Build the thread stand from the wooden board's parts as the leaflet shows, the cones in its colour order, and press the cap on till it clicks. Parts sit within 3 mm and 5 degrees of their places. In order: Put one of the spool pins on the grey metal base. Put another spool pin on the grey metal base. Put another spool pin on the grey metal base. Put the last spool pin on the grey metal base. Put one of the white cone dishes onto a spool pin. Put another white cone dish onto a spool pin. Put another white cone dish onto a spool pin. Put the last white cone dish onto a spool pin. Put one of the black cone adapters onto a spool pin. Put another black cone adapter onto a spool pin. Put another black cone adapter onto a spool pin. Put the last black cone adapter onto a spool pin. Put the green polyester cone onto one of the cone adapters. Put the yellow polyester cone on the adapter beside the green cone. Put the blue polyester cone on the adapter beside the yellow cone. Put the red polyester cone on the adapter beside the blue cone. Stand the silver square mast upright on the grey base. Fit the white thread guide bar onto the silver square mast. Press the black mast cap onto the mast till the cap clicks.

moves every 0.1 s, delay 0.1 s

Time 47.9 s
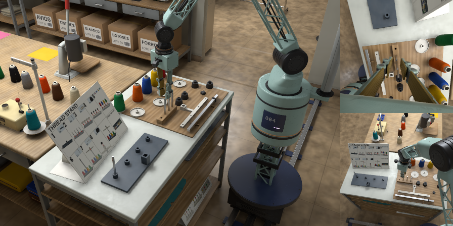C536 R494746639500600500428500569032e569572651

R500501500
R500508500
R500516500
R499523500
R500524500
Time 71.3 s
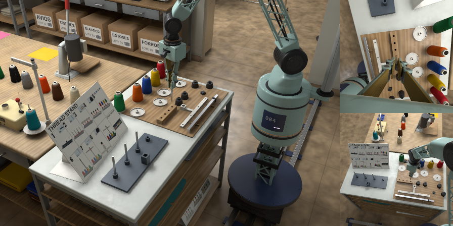C536 R501739651499600500431499572008e579566656

R478500453500509499500
R477504452499510500500
R478504452498510501500
R479503452498510501500
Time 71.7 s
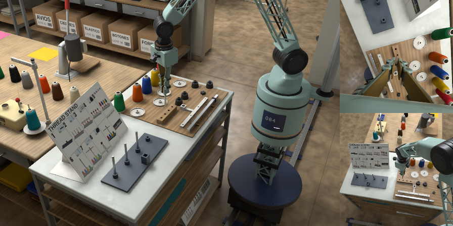C536 R491739631501600502443499582008e571571645

R478503452498510501500
R478504452498510501500
R478503452498510501500
R477503452498510502500
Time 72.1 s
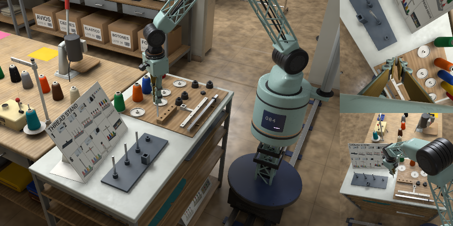C536 R482740610501600502456499590008e564578634

R478505454498510501500
R482514462498508501500
R487522472498505501500
R493521485498503502500
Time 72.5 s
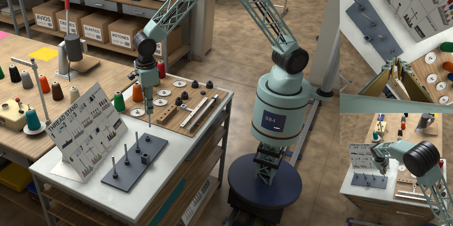C536 R473744591502600502468499595008e557587624

R498515496
R500509501
R500506501
hold
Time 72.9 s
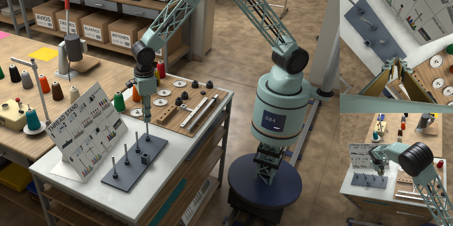C536 R472749589500600500470500595008e555588623

R500501500
hold
hold
R500504500
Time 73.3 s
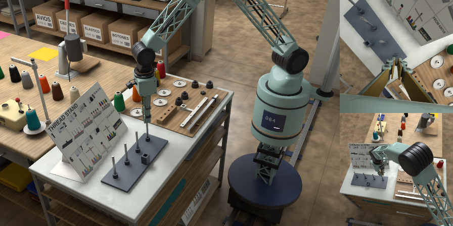C536 R472750589500600500470500595008e555588623

R500507500
R500508500
R500506500
R500503500
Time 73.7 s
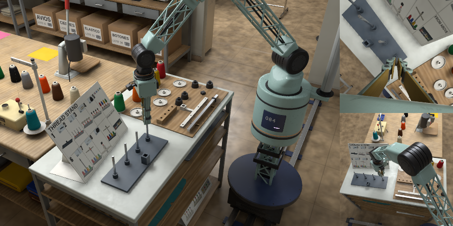C536 R472753589500600500470500595008e554590622

hold
hold
R500500500
R500501500
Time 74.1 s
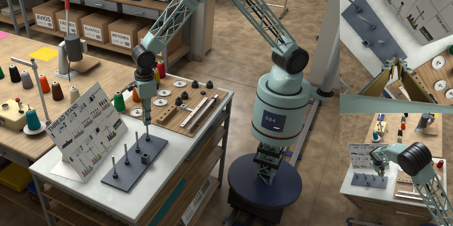C536 R472753589500600500470500595008e554590622

R500504500
R500508500
R500510500
R500508500
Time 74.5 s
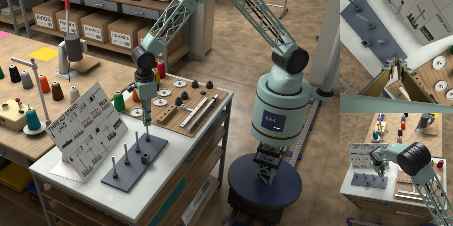C536 R472756589500600500470500595008e552591622

R500505500
R500503500
R500502500
hold
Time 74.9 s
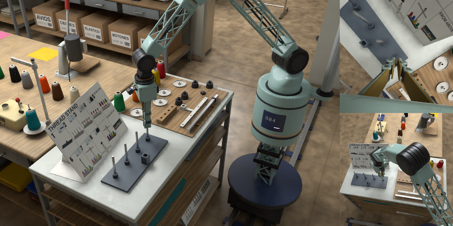C536 R472758589500600500470500595008e552592621

hold
R500502500500500500519
hold
hold
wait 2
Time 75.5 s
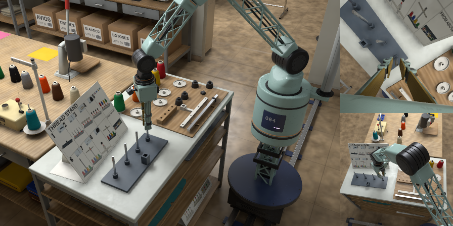C536 R472758589500600500470500595027e551592621

hold
hold
hold
hold
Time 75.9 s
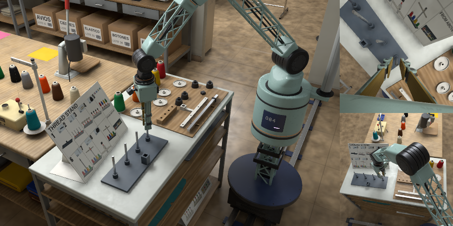C536 R472758589500600500470500595028e551592621

hold
R500489500
R500477501
R499465506500501500500
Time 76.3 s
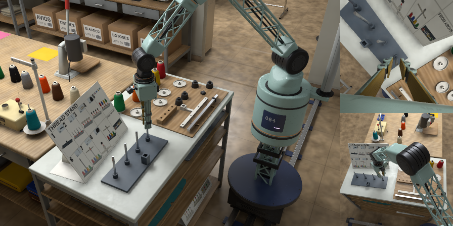C536 R472753589500600500470500595028e554590622

R495463514500502500500
R491480530500504499500
R488502543500506499500
R485515549500507499500
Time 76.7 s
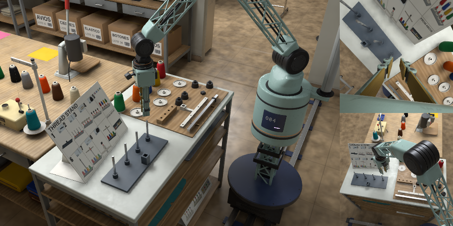C536 R469744601500600500475500597028e556585630

R486515550500507500500
R486514550501506500500
R486514550501506500540
R485514549501507501540
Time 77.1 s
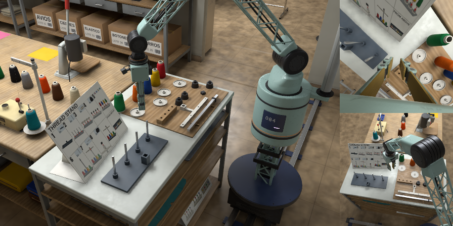C536 R462751623501600499485501599028e549589642

R485515549501507501540
R486516548502506501540
R487518546502506501540
R491527534501505501540
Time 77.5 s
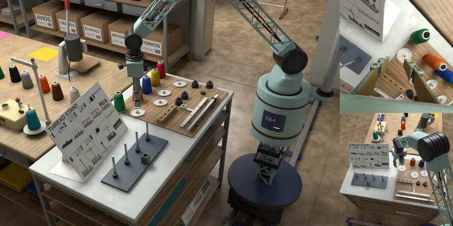C536 R456758644501600499495501600068e542593653

R494535521501503501538
R497529508
R499518502
R501509500
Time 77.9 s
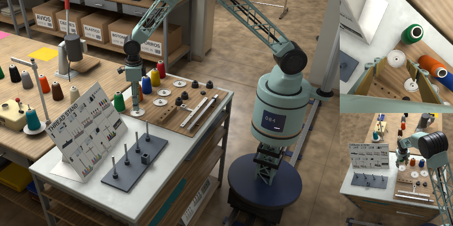C536 R454770650501600499498501600095e536600656

R500506500
hold
hold
hold
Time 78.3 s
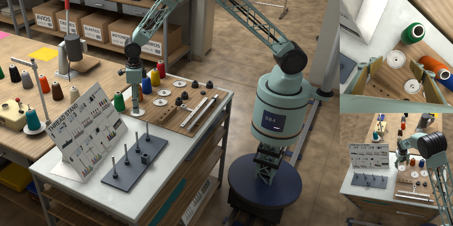C536 R454771650500600500498500600106e535601656

R501510499
R501520499
R500522500
R500515500
